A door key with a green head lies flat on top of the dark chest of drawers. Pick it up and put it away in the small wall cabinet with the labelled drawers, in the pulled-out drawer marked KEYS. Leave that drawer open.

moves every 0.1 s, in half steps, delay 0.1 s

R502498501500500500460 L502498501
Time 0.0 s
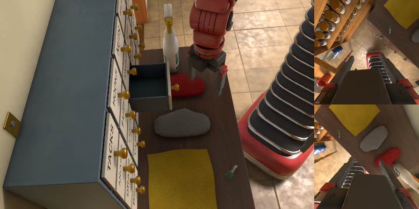C557 R520655363500600500428500569080e540593407 L581654304500600500428500569080e625592326

R504510491497500500500
R507528469492500501500e503534482
R517552441486500502500e511556471
R524574417482500505500
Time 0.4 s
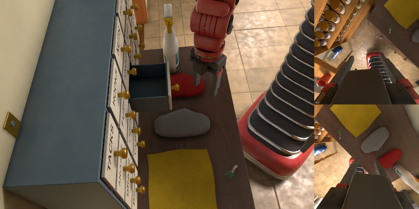C557 R520658360500600498428501569041e541594407 L581654304500600500428500569080e625592326

R533586401481500506500e532572451 Le496494499
R539590393480500511500e540570443 L503498502e494496501
R547592391484500513500e549568437 Le496500499
R550592391484498516500e557574432
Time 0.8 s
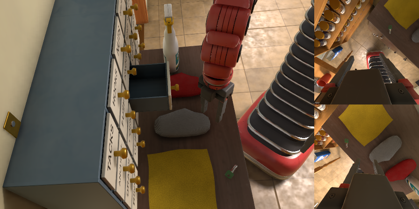C557 R525671345497599489428505569040e544605400 L581654304500600500428500569080e625591326

R550590391483498517500
R553592393483500517500
R548592400483500520500
R544590409483500520500
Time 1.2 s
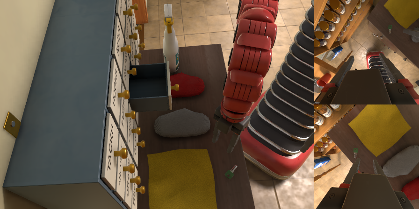C557 R532687327489598482427504568040e553615389 L581654304500600500428500569080e625592326

R534582426485498521500
R521574449487498518500
R511554471491498516500
R503530485
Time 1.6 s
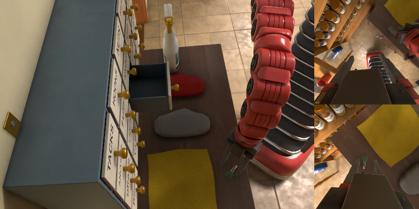C557 R537700316480595477427501568040e562620380 L581654304500600500428500569080e625592326

hold
R500502500
hold
hold
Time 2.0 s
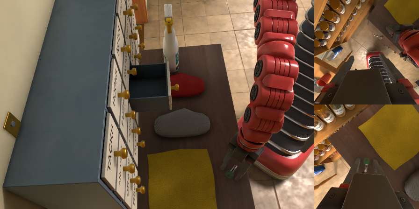C557 R537703315477594475426500567040e564622378 L581654304500600500428500569080e625592326

hold
hold
hold
R501494506
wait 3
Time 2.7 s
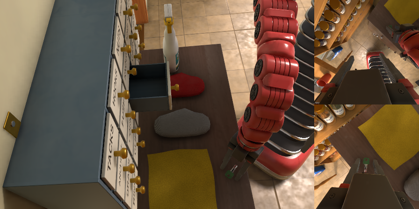C557 R537703315476594475426500567040e564622379 L581654304500600500428500569080e625592326

R500496503
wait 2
R500500503
R500504503
R502508501
R502508501498498499500
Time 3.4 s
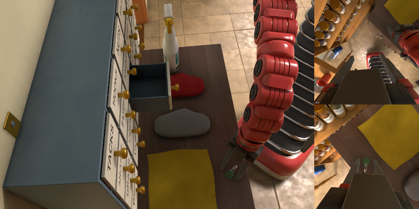C557 R537703315477594475426500567040e564622379 L581654304500600500428500569080e625592326

R502510501
R499510502
R500510503
R500510503500500500500
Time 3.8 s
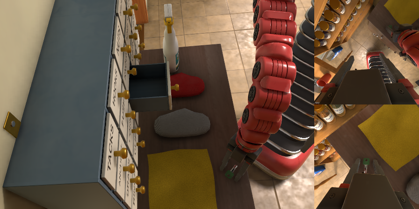C557 R537706315477594474426500567040e564623379 L581654304500600500428500569080e625592326

R502512501
R502512501
R500498503
hold
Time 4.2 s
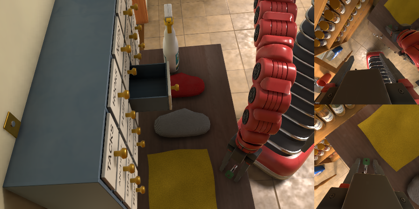C557 R537706315477594474426500567040e564624378 L581654304500600500428500569080e625592326

hold
hold
hold
hold
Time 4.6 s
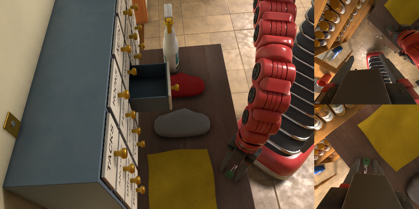C557 R537706315477594475426500567040e564624378 L581654304500600500428500569080e625592326

R502498501500500500460
hold
hold
hold
hold
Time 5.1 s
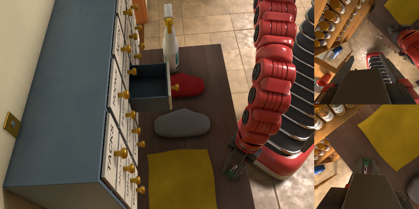C557 R537706315477594475426500567022e564624378 L581654304500600500428500569080e625592326

R499498502
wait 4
R500496503 L500496503
R500488503e500494497 L500486503e496486499
R500472503e498480496 L500472503e496472499
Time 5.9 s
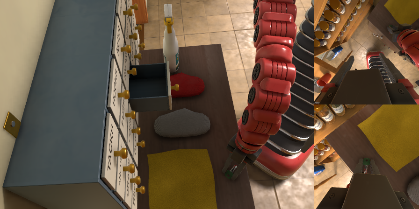C557 R537706315477594475426500567022e564624378 L581654304500600500428500569080e625592326

R500452503e498462496 L502454504e496454499
R502436504e497446498 L502438504e496440499
R502424504e498436499 L502424504e494430498
R502424504e497436498 L500424503e494430498
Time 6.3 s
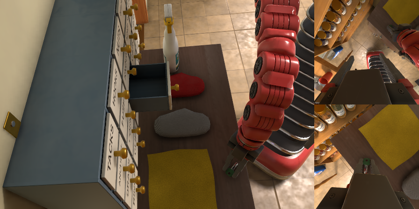C557 R537699315477594475426500567022e564618378 L581647304500600500428500569080e625586326

R500428503e498438496 L500428503e493432500
R500442503e498448496 L500442503e494442498
R500442503e498448496 L500442503e496442499
R502440501e498446496 L502440504e496440499
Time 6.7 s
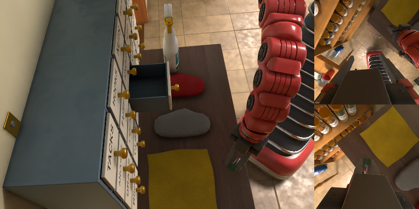C557 R537689315477594475426500567022e564608379 L581636304500600500428500569080e625575326

R502438501e498446496 L502440504e496438499
R502440504e499446494 L502444504e496440499
R502450504e499454494 L502452504e496446499
R500466503e499470494 L500466503
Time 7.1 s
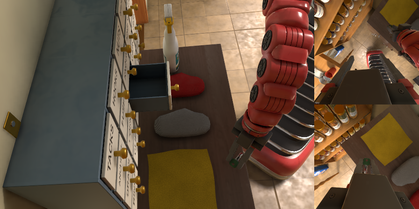C557 R537680315477594475426500567022e564599378 L581627304500600500428500569080e625566326

Re499488494 L500482503
hold
hold
hold
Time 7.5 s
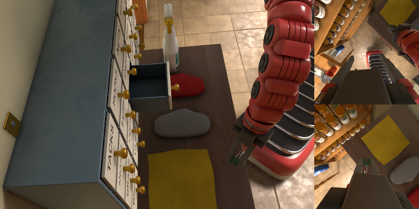C557 R537677315477594475426500567022e564595378 L581624304500600500428500569080e625562326

hold
R499468504502506501500
R495438507503512502500
R485402507504518505500
R474378509503522507500
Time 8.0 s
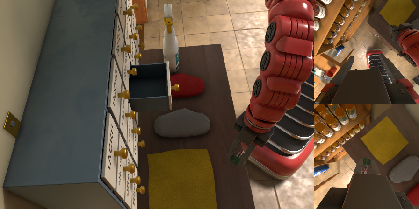C557 R536674315476594476427499569022e564593378 L581624304500600500428500569080e625562326

R466364510501524508500e499454494
R459358513499526509500e497462498
R452354516498526510500e499474494 Le496494499
R447358519495528511500e499464492 Le497496500
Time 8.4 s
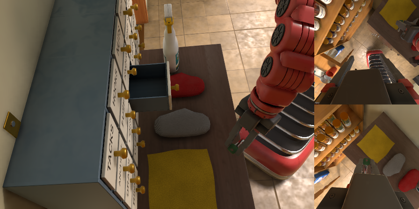C557 R532654315470593479436496577022e564584379 L581624304500600500428500569080e625562326

R445358523494528513500
R444358524492526514500
R442358528492526514500
R442358528490524515500
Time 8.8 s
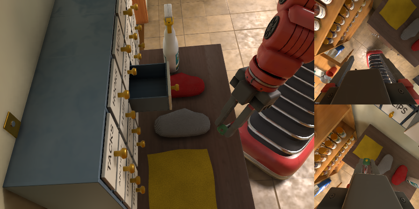C557 R523632318461590481448496585022e564578379 L581624304500600500428500569080e625562326

R435362533487526515500
R430364537486526517500e487442508
R419380543486526517500e484458506 Le492500497
R407400552489526516500
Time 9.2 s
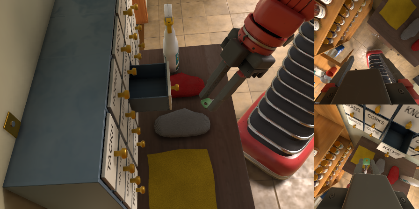C557 R513610322451585481460498592022e562567380 L581624304500600500428500569080e625562326

R395430556491526516500
R391460558492526514500e460490511
R403488552495522511500e466512500
R423504544497516508500
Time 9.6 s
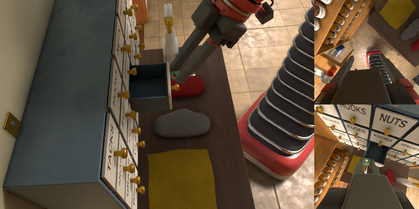C557 R498598330442580484473500596022e557563382 L581624304500600500428500569080e625562326

R452510530
hold
R491502509500502503500
hold
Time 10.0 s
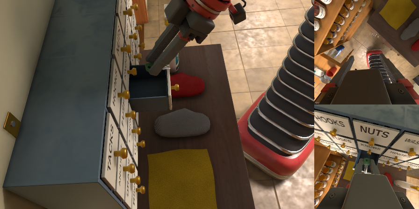C557 R488599335439578487480501598022e554566383 L581624304500600500428500569080e625562326

hold
hold
R497506500
R492518497
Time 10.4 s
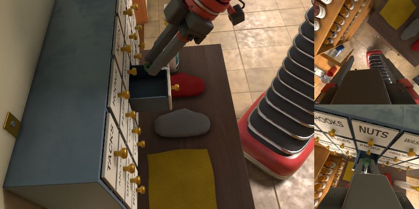C557 R488599336438578487481500598022e554566383 L581624304500600500428500569080e625562326

R483532496
R479542495500500500500
R476548496
R480554498
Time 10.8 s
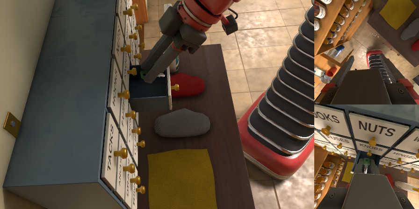C557 R485604335438578488481500598022e553568382 L581624304500600500428500569080e625562326

R483554500
R487552501
R493546503
R498538503
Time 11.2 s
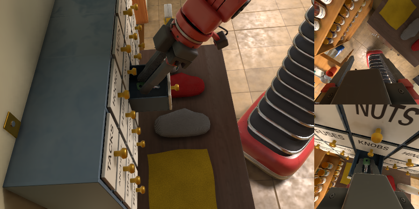C557 R482613334438578488481500598022e551574382 L581624304500600500428500569080e625562326

hold
R500508503
hold
hold
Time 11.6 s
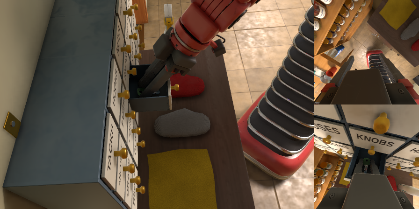C557 R481617334438578488481500598022e551578382 L581624304500600500428500569080e625562326

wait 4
R503498502
hold
hold
R502498504500500500513
hold
hold
hold
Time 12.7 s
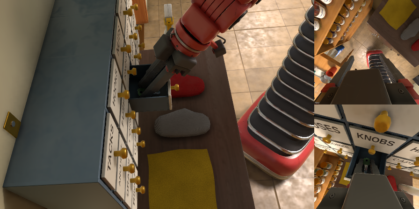C557 R482617334439578488481500598022e551579382 L581624304500600500428500569080e625562326

hold
hold
R503486502
R505468503
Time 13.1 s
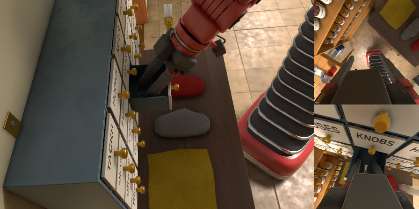C557 R482617334439578488481500598035e551579382 L581624304500600500428500569080e625562326

R512442504
R521420508
R536410508500500503500
R552412512499500504500
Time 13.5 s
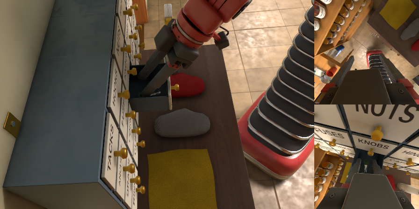C557 R483610334439578488481500598035e552574382 L581624304500600500428500569080e625562326

R567426515500500510540
R579446519500500514540
R590464521497502518540e577536505
R593478521496502519531e588544510
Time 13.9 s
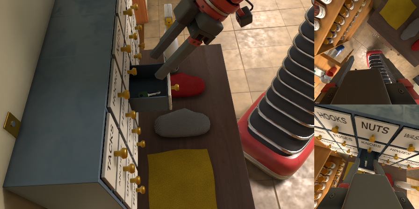C557 R492598336435575487480500598049e559572382 L581624304500600500428500569080e625562326

R584486522497502518500e589546501
R571490520497502515500e583544492
R550492516e567534488
R532500510e539520490
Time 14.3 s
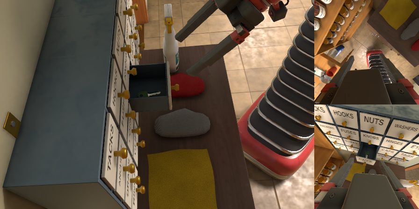C557 R505594338428567485480500598080e573579383 L581624304500600500428500569080e625562326

R514498508500502503500 L500498503
hold
hold
hold
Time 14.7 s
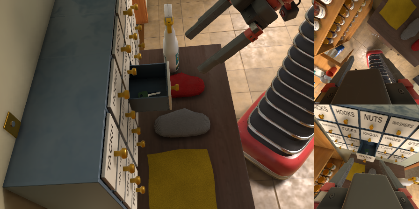C557 R509595339426566486481500598080e578581382 L581624304500600500428500569080e625562326

hold
hold
R500498503
hold
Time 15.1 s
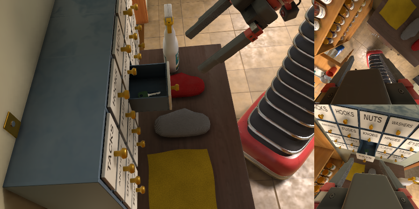C557 R509595339426566486481500598080e578581382 L581624304500600500428500569080e625562326

hold
hold
hold
hold
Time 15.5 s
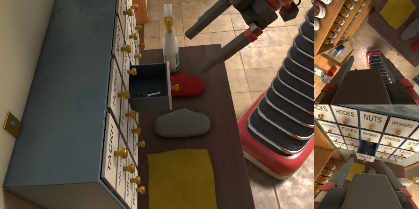C557 R509595339426566486481500598080e578581382 L581624304500600500428500569080e625562326

done
